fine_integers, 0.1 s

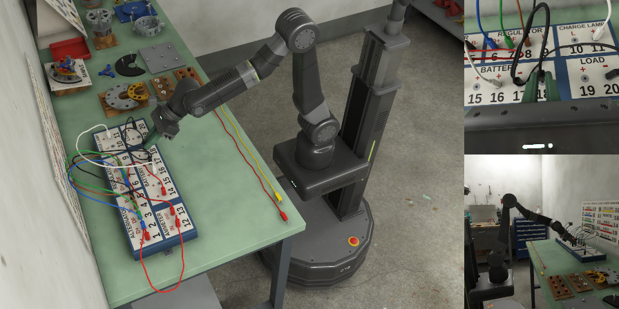R 662 -90 83, 72 -1 -70, -1 -100 0, 11. Base. Camera 826 958 1146, -27 -62 -74, -91 42 -1
66247,-8956,8334,28907,-111,12216,1080,0,0,0

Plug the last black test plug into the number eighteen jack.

66233,-8968,7561,28922,-122,12191,0,-1,0,1
